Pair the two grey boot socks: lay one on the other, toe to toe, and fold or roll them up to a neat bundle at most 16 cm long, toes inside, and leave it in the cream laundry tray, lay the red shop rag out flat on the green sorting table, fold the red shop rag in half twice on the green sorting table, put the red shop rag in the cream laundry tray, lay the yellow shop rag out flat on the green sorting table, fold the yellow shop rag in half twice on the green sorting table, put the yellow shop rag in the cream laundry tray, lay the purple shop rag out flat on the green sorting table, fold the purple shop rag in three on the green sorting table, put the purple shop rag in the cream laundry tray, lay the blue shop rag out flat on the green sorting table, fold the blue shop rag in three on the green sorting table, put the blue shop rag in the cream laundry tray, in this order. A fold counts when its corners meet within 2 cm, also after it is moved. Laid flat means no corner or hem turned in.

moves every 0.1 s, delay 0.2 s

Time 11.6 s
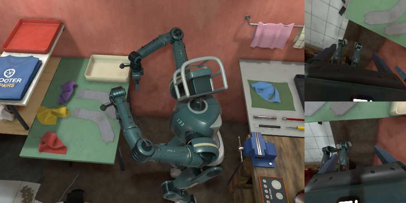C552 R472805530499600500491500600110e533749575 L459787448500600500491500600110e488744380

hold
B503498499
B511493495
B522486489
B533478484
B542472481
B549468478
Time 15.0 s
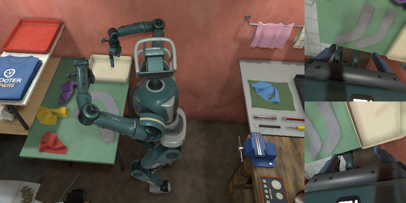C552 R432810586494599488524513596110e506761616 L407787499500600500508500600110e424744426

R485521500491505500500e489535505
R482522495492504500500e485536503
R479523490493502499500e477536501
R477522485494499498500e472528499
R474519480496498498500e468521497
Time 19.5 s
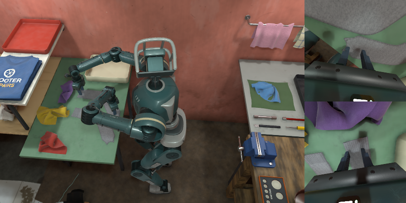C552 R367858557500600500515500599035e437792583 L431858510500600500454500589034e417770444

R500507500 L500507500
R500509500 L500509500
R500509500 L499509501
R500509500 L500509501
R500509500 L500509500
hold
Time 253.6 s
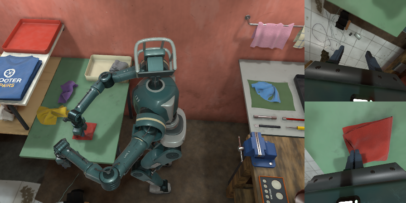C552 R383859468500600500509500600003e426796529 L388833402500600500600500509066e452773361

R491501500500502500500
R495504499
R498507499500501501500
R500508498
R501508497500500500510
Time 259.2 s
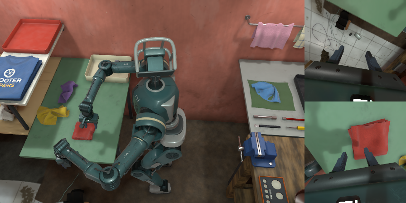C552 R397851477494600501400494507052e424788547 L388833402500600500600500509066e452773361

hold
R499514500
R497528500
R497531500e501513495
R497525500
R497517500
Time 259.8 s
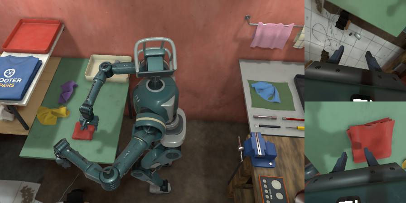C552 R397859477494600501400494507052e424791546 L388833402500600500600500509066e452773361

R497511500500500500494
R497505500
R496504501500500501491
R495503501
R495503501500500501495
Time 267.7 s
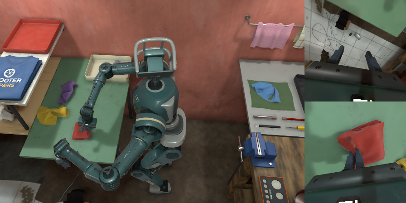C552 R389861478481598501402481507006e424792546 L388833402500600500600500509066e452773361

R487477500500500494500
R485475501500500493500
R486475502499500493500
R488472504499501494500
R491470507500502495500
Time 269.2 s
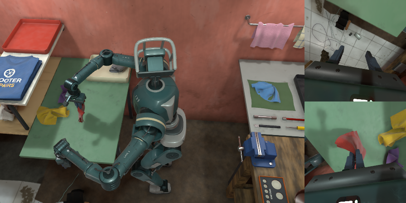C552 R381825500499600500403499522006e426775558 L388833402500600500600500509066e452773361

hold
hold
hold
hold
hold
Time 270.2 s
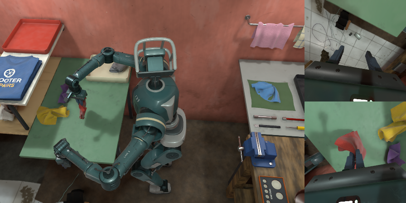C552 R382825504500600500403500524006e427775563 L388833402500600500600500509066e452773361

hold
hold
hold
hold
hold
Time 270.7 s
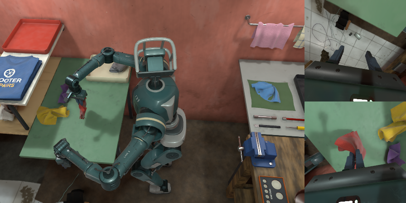C552 R382825504500600500403500524006e427775563 L388833402500600500600500509066e452773361

R502496517500508500500
R504492533500515500500
R504491540500517500500e514495532
R504492539500517500500e515493530
R504492539500518500500
R505493539500518500500
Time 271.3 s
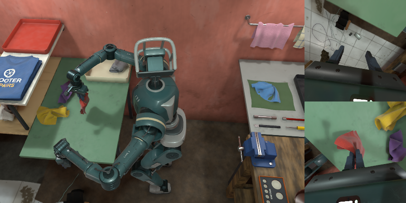C552 R383822515500600500408500540006e430774572 L388832402500600500600500509066e452773361

R505494539500517500500
R504495540500517500500
R504497540501517500500
R504499540502517500500
R504499540504516501500e518497519
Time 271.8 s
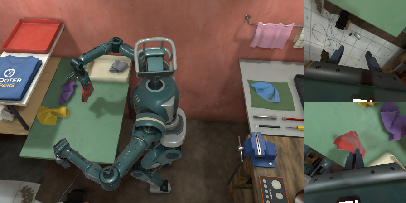C552 R385819536499600500426500567006e439773587 L388833402500600500600500509066e452773361

R504499540505515501500e516496516
R504499541506515502500e516497515
R503500541507515502500e516499514
R503500541506515501500e516499513
R503500541506515501500
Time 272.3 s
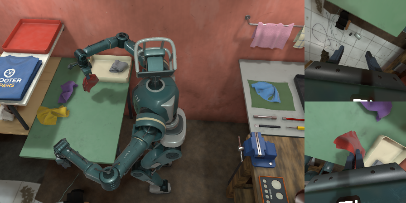C552 R387818557498600507448493585006e448773597 L388833402500600500600500509066e452773361

R504500541506515502500
R504500541507515502500
R503499540507515501500
R503500539506515501500
R503500538507513502500
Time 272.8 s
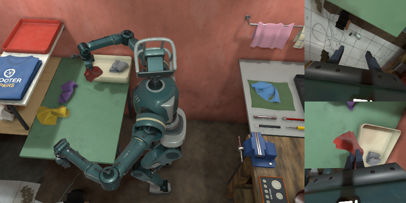C552 R389819579499598519474482595006e456773603 L388833402500600500600500509066e452773361

R503501538508511502500
R503503537509508502500e508499505
R503506537510506501500e507498504
R502508537511505501500
R502509535511505502500
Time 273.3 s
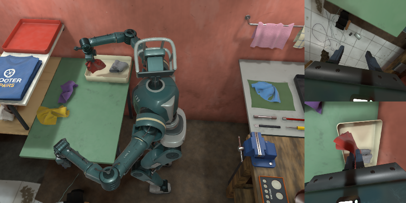C552 R390819600501595532496468595006e460773606 L388833402500600500600500509066e452773361

R502511530510504502500
R502512526510504501500
R501513522508503500500
R501514518506501500500
R501516516505500500500
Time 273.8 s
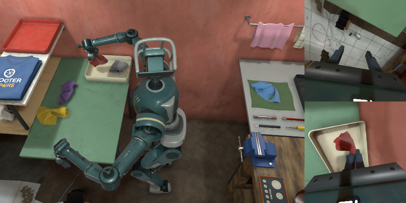C552 R392824618503587549505451587006e463775608 L388833402500600500600500509066e452773361

R501519514504500500500
R501521511504500500500
R501521508504500500500
R500513504503500500500
R500505501
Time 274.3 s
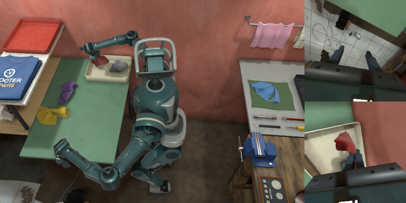C552 R392834626504582557506443582006e463779608 L388833402500600500600500509066e452773361

R500500500
hold
hold
hold
hold
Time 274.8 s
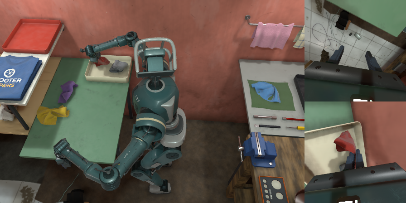C552 R392837627504581559506441580006e462780608 L388833402500600500600500509066e452773361

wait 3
R499493504498500500500
R499487509496500500500
R500489514495500501500
R500495517495500501500
R500500520495500500500e503497501
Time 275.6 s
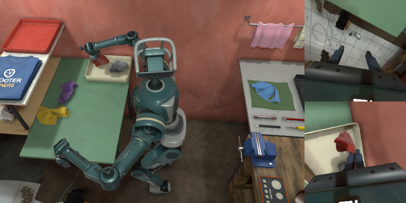C552 R392834629503583556506444583006e463779608 L388833402500600500600500509066e452773361

R500502519496500500500e502498501
R500503513497500501500e502500501
R500505505497500500500e501502500
R499509495498500500500e499502499
R499511487498500500500
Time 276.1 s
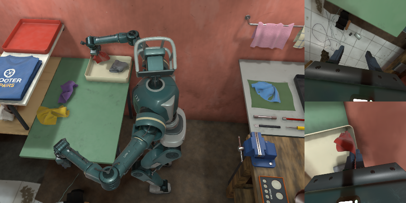C552 R392834638503587549506451587006e465778609 L388833402500600500600500509066e452772361

R499511484
R500510484
R500510484
R501510485498500500500
R501511485497500500500
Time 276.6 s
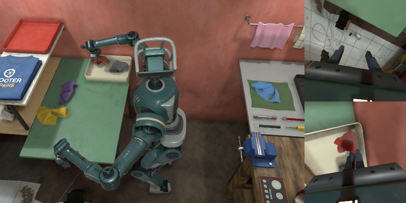C552 R392840631503588547506453588006e464780609 L388833402500600500600500509066e452773361

R500511486497500500500
R500512486496500501500
R500512486496500501500
R500512487496500500500
R500513487495500500500
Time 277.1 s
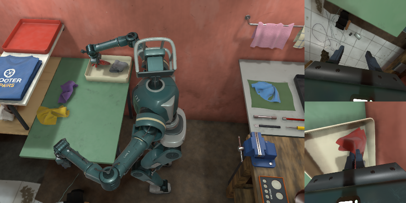C552 R392846624502591542506458590006e463782609 L388833402500600500600500509066e452773361

R500514488495500500500
R500514489495500501500
R500514490494500501500
R500515490493500500500
R499515491493500500500
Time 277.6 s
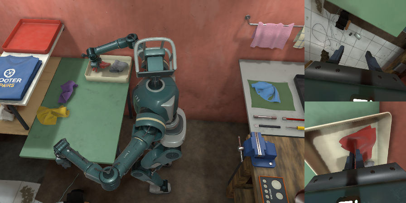C552 R392853617502594534506466594006e463784608 L388833402500600500600500509066e452773361

R500515492493500501500
R500509495
hold
R499500499
hold
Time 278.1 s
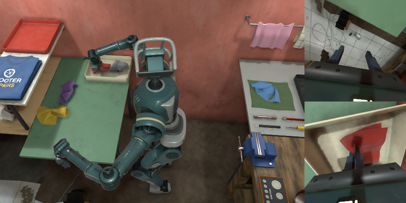C552 R392859614501597525507475597006e463787608 L388833402500600500600500509066e452773361

R500500500
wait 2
R500502496498500500500
R501503492496500500500e499498500
R501504490495500500500
R501503490495500500500
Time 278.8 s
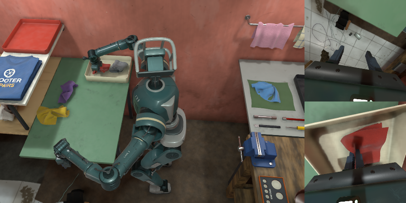C552 R392860612501597523507477597006e463787608 L388833402500600500600500509066e452773361

R502503490494500500500
R501502490494500501500
R501502490494500501500
R501502490493500500500
R502502490493500500500
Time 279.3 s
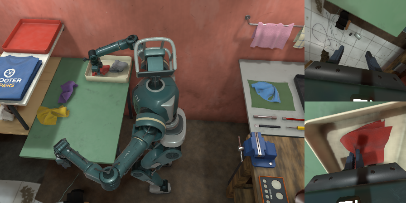C552 R392861607500599513507487599006e464787608 L388833402500600500600500509066e452773361

R502502491494500500500
R501502494496500500500
hold
R500501499
hold
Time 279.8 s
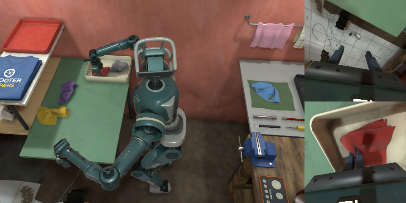C552 R393862603500600504507496600007e465788609 L388833402500600500600500509066e452773361

hold
R500500501500500505500
R500500501500500510500
R501500501499500512500
R500500501499500512500
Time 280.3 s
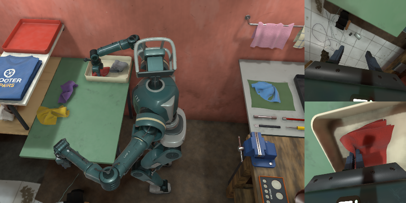C552 R393861603495600504507496600006e466788610 L388833402500600500600500509066e452773361

R500499502500500512500
R500499501500499512500
R500499501499499512500
R500500501499500511500
R500499501
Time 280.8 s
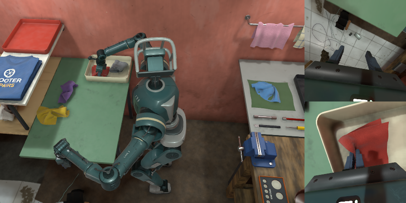C552 R393861604473596503507498600006e477787614 L388833402500600500600500509066e452773361

R500500500500500502500
hold
hold
hold
R500493503499500495500
R501486505499500489500
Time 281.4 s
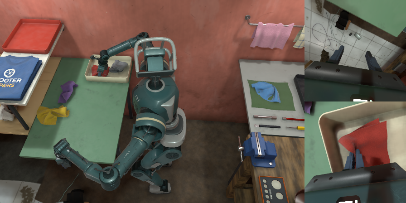C552 R393861604465594503507500600006e482787616 L388833402500600500600500509066e452773361

R500483505500500487490
R501484505501500488500
R501484506503500490500
R501484507504501491500
R501485508505501492500e487492496
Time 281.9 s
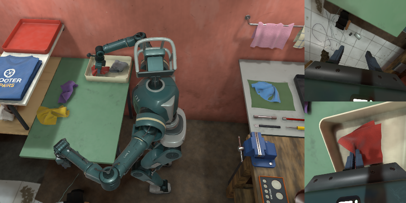C552 R394855606481598503507499600005e476786614 L388833402500600500600500509066e452773361

R501486509505501492500
R501486510505501492500
R501487510505500493500
R501492507504500496500
hold
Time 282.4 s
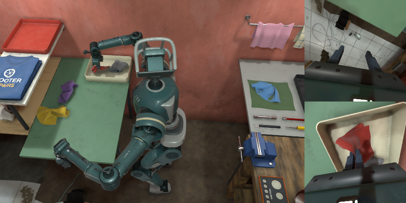C552 R394847610497599511507489599005e470783612 L388833402500600500600500509066e452773361

hold
hold
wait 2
R500490504498497499500
R500479508497494499500
R499475509497493499500
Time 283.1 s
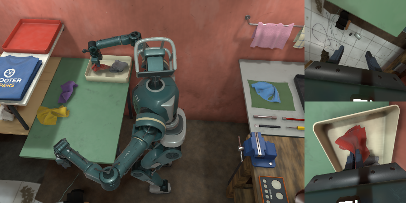C552 R394844612500599514506486599005e468782611 L388833402500600500600500509066e452773361

R498476507498492499500
R496478504498490500500
R495479502498488501500
R495479501499486501500
R493478501500484501500
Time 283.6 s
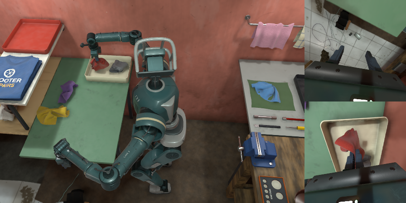C552 R393832616499600509491491599005e468779611 L388833402500600500600500509066e452773361

R491479501501483501500
R490481501501483502500
R490484501500483502500
R490488501500484502500
R489492501501484502500e494494497
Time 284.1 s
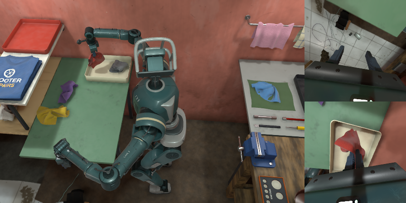C552 R389821616494599509462489592005e467776610 L388833402500600500600500509066e452773361

R488495501502483502500
R487497502503483502500
R487499503503483502500
R487499503503484503500
R487499503503484503500
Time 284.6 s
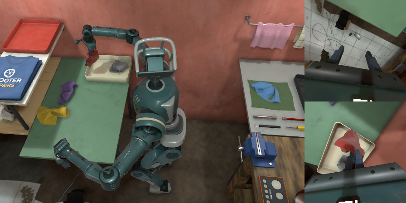C552 R383818617488599509437485576005e463774608 L388833402500600500600500509066e452773361

R486499504503483503500
R485499505503483503500
R485499505504484503500
R485499505504484502500
R485499505503484502500
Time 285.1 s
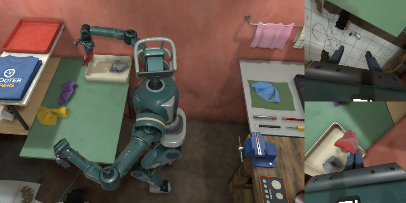C552 R375817619480597510418478553005e460775606 L388833402500600500600500509066e452773361

R485500505503483503500
R483503506504483503500
R482506506505484502500
R482511505506484501500
R484515505506485502500
